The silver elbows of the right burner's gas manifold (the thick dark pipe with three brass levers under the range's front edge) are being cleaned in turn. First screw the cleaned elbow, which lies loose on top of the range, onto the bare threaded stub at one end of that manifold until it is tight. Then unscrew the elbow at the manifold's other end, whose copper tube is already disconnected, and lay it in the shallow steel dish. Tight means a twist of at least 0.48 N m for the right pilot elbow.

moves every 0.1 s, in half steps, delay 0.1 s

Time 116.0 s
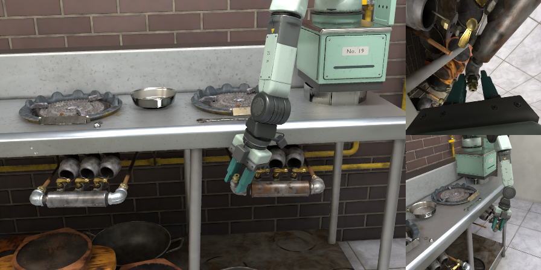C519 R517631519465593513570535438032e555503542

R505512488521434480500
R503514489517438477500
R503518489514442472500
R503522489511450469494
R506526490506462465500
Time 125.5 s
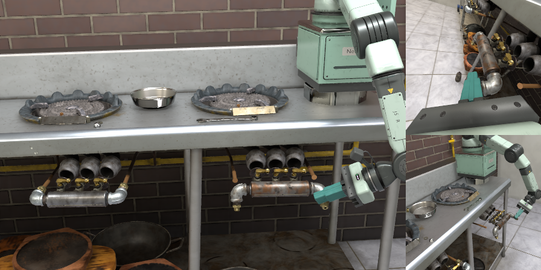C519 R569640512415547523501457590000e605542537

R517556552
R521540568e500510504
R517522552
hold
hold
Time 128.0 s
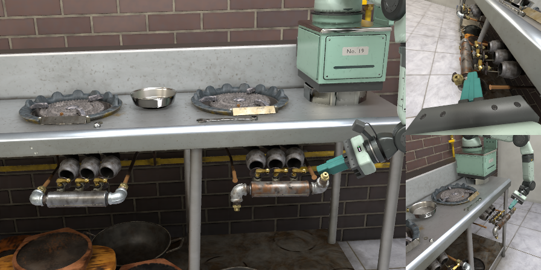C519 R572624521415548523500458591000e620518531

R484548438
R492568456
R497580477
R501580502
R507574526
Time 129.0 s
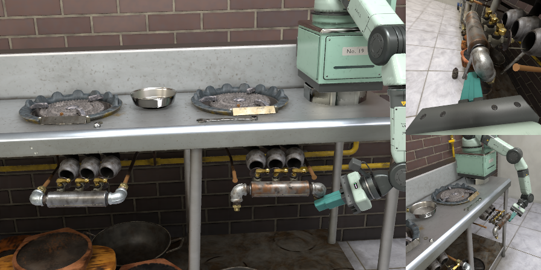C519 R574649527415548522500458591000e620543539

R513486536e526474493
R507486526e521476493
R505486518
R501490511
hold
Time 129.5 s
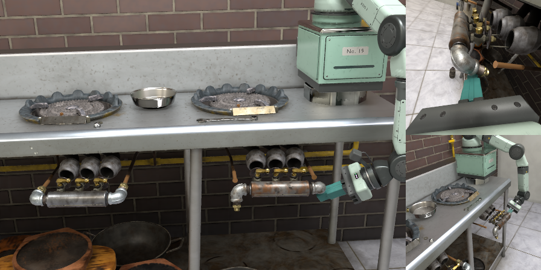C519 R576646533415548522500458591000e624538538

hold
R504500498
R513494495
R527486492502498499540
R542472489508492493540
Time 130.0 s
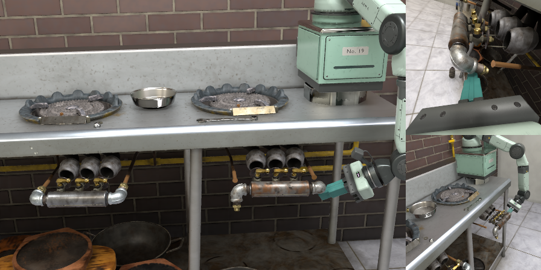C519 R578644532415548522500458591003e626537537

R548462488517482486540
R538454491532466476527
R525450496544452465500
R517446498552446458500
R512450501552444458500
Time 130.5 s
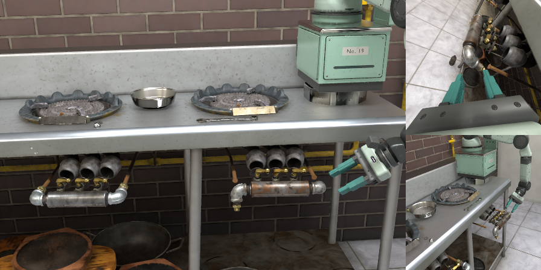C519 R587633530423563512460438568044e627515532

R492470502548448463500
R473494505542456468500
R463510504531468477500
R466514505521478484500
R479512503510490493500
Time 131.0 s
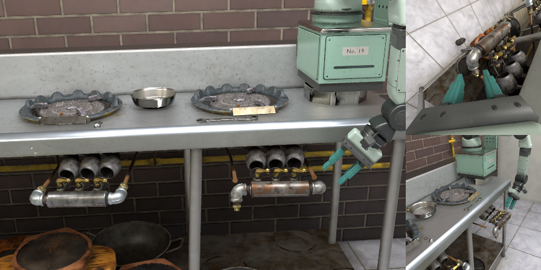C519 R582631531437577511427437526044e614504529

R491504500503498496500
hold
hold
R494510501
R485520501503498501500
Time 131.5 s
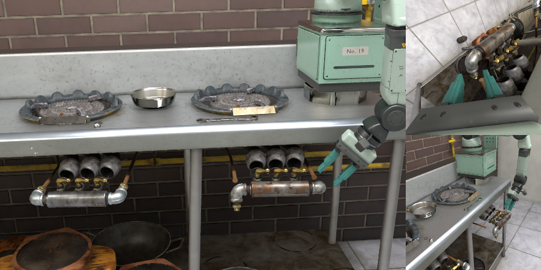C519 R580632531439578511425438524044e613504529

R475530504
R472532504502498499500
R477526503
R485516501500498500500
R496508502
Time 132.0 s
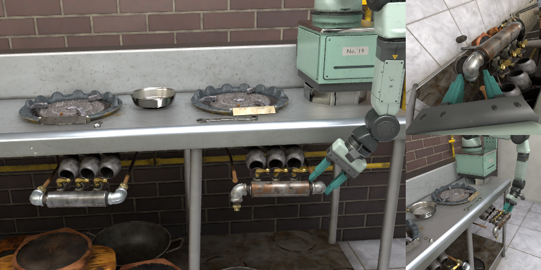C519 R574638532438578511425438522044e610511529

hold
R500500500
R499500498500500500460
R500500500500500500460
R500500500500500500460
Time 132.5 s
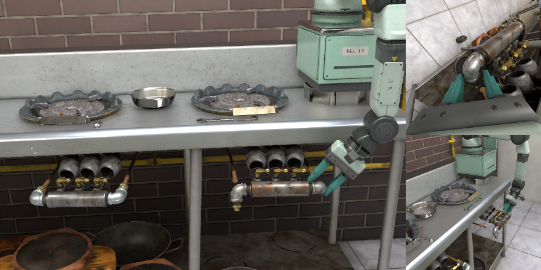C519 R574639532438578511425438522038e610511529

R500500500500500500462
hold
hold
hold
hold
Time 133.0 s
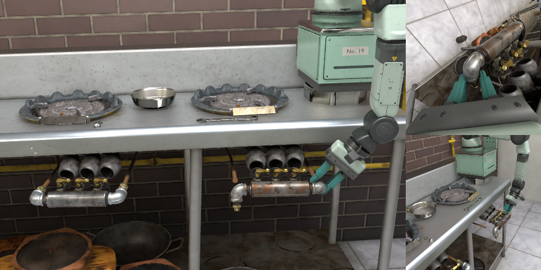C519 R574639532438578511425438522031e610511529

R499494503516500500500
R500490504532500501500
R499484503546500500500
R499482503550500500500
R501482502553500501500
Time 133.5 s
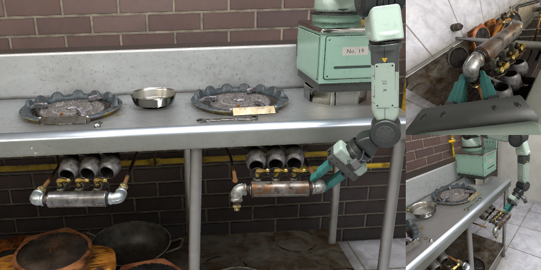C519 R574636533439572533425434503031e600514529

R502484499548498501500
R502488499537500501500
R503492501522500499500
R503496501511500499500
R504498500
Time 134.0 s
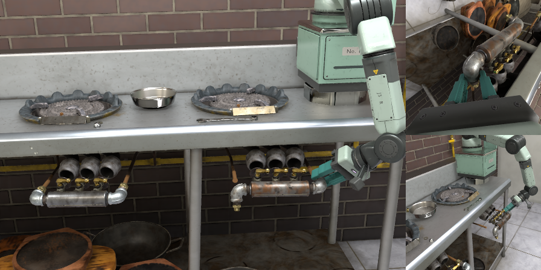C519 R575633533439560552425436485031e597523531

hold
hold
R500500500
hold
hold
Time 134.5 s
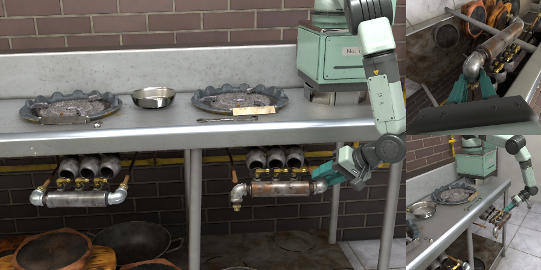C519 R575633533439560552425436484031e597523531

R504500500
R511500499
R515498499
R515492499
R518470490
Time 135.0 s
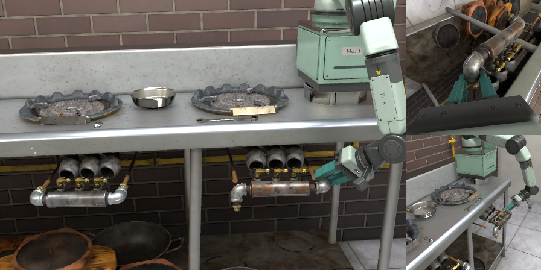C519 R578633533439560552425436485031e599522530

R520444482
R512412475500502500500
R500390475500504500500
R484374484498510501500
R472372499496516502500
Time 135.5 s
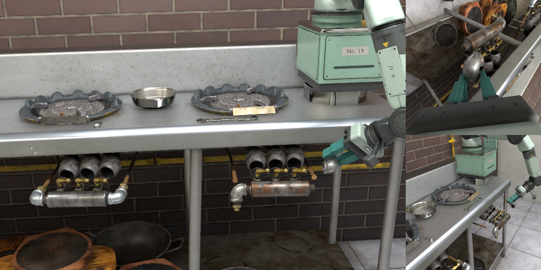C519 R579610528440560553424436487031e596501529

R463374511496520500500
R458374516496522500500
R448390526496526500500
R436412537496528500500
R415442553493530499500
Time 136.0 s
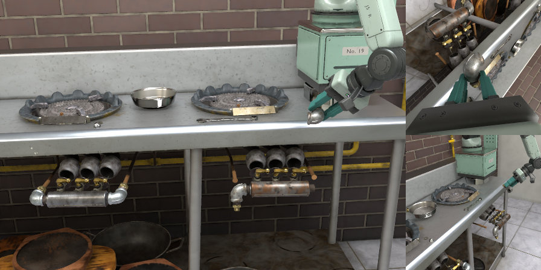C519 R567581533452563561423436506031e582473536

R399466566493534499500
R388480574490536499500
R386482575490538499500
R390482573490536499500
R389484572491536500500
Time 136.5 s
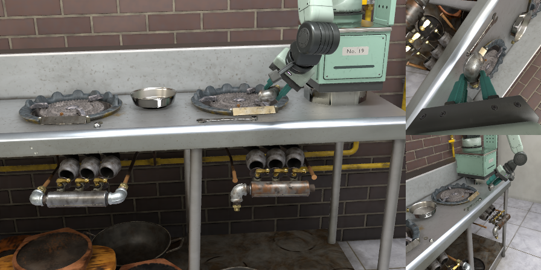C519 R540574551473569567429439535031e559462551

R388484574491536500500e429482566
R387484573491536500500e432486568
R387482573490536499500e432492571
R391484571490536499500e436500571
R389484572491536500500
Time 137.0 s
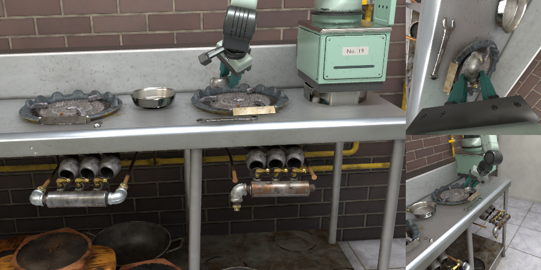C519 R511570570496575566444444561031e541459569

R387484573491536500500
R390484569490534499500
R388486570490534499500
R395494566491534500500
R397508565493532499500
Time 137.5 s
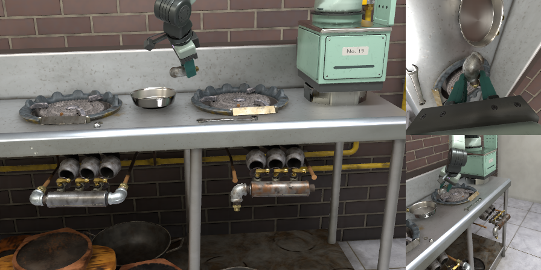C519 R482567588517580557467450580031e526467587

R411530555494526501500
R425548545496520500500
R444546535496514500500
R464534522498508501500
R481516510
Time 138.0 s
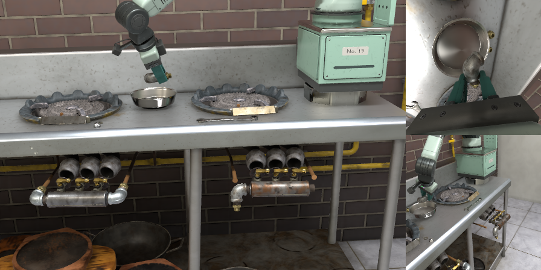C519 R465576599527583550481454587031e517489595

hold
R500500500500500500500
hold
R499502498
R496512500
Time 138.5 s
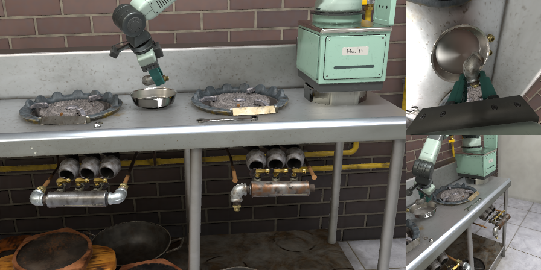C519 R464577600527583550481454587031e516491595

R496526502499502503500
R497540506500502504500
R493548508498502505500
R494544506
R496532502499500503500
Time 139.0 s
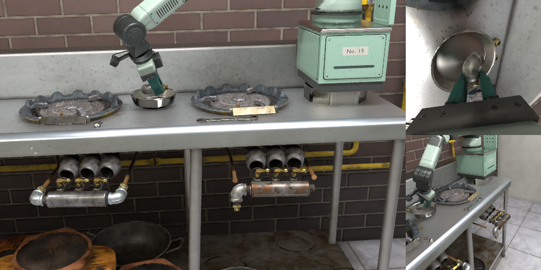C519 R463586601525584549484454587031e515498596

R497518499
R500510500501500502500
R500504500
hold
hold
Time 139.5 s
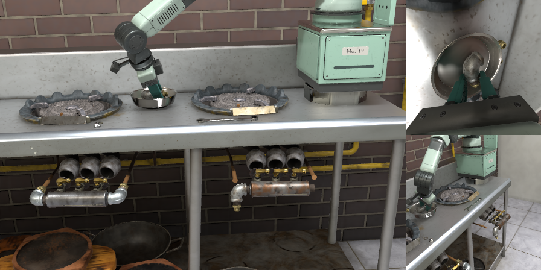C519 R462589601524584549484454587031e516500596

R500500500500500500510
R500498500500500500506
hold
hold
hold
